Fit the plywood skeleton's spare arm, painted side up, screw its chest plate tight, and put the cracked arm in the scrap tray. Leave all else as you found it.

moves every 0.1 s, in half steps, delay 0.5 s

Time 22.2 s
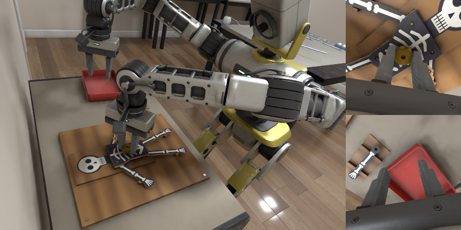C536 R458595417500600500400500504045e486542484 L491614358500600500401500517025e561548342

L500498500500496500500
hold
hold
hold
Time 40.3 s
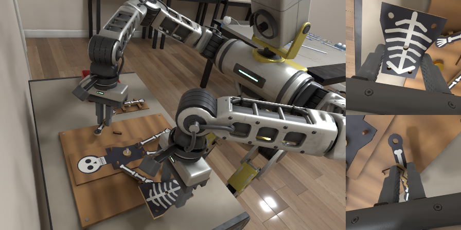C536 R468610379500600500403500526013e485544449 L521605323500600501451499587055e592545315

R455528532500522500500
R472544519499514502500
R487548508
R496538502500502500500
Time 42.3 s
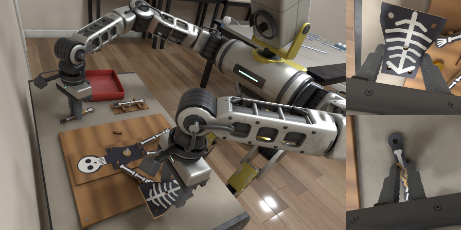C536 R445622395500600500421500562013e481553456 L521605323500600501451500587055e592545315

R500460500500510500500
R516448509500516500514e507466517 L500500500
R545458527500522500500e509456546
R568472543500524500500e507470573
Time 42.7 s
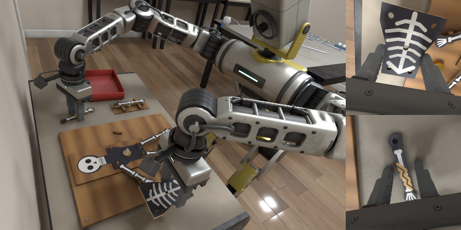C536 R445622395500600500421500562034e481553456 L521605323500600501451500587055e592545315

R581480552500524500500e506488585
R587482554500524500500
R589482554501522498500
R583486552501520498500
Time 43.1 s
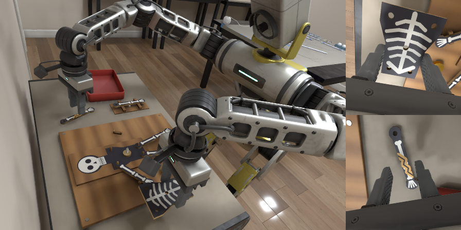C536 R450613397500600500429500570048e482546460 L520605323500600501451499587055e592545315

R571488545501518498500
R550492530501514498500
R522496513
hold
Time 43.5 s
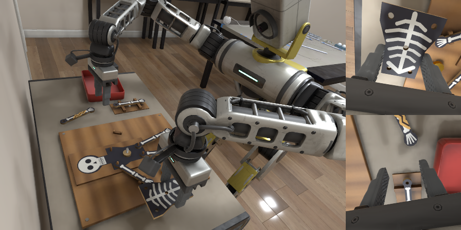C536 R468609409499600500442500582048e485543478 L520605323500600501451499587055e592545315

hold
R509516504500500500486
R519530508e495524511
R517538510
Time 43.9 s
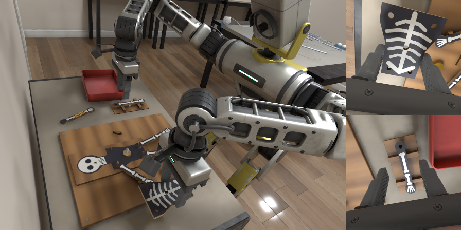C536 R478607416499600500451500587048e487543487 L521605323500600501451499587055e592545315

R513538506
R508534503
R503530502
R502518501
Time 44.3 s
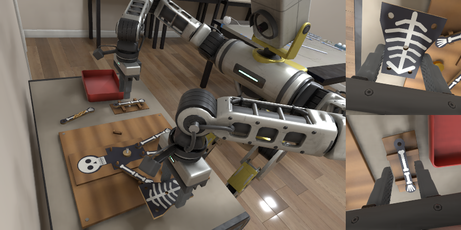C536 R480610417500600500451500587034e486545488 L521605323500600501451499587055e592545315

R500506500
hold
hold
R500500500498498499466
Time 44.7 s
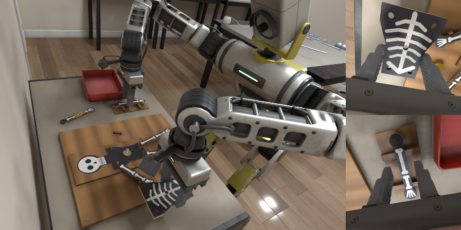C536 R482618418500600500451500587034e485548488 L520605323500600501451500587055e592545315

hold
R500500500500500500500
hold
R500496500
R500488500
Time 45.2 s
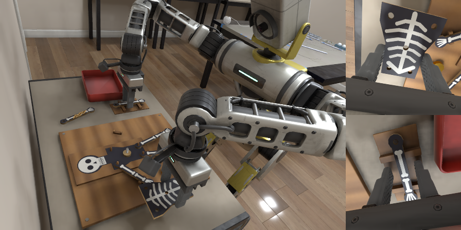C536 R482619418500600500450500587022e485549489 L520605323500600501451500587055e592545315

R498474499500492500500
R499458494500480500500
R500456483500470500500
R499468463500464500500
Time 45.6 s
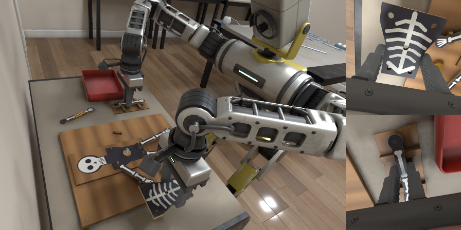C536 R482618418500600500450500587013e485549489 L520605323500600501451500587055e592545315

R497482446500464500500
R497492434500462500500e490482434
R497498429500462500500e492484428
R497500429500462500500
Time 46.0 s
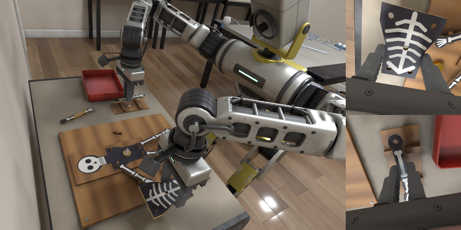C536 R482611416500600500439500579013e486547488 L521605323500600501451500587055e592545315

R497500429498462499500
R497500429498462499500
R497500429499464502500
R497500429499464502500
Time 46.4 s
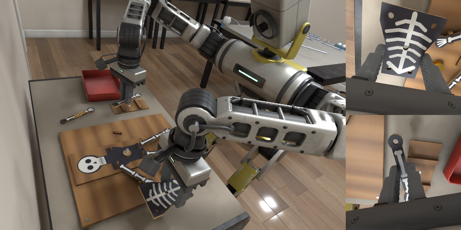C536 R482608403500600500419500559013e484543474 L520605323500600500451500587055e592545315

R497500429500462500500
R497502432500462500500
R498514444499470502500
R498532464497482500500
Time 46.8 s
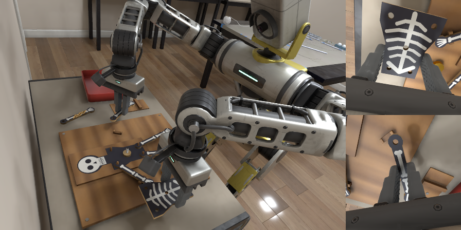C536 R481608387501600500406500534013e483544458 L520605323500600500451500587055e592545315

R497534483498492499500
R498518496500498500500
hold
hold
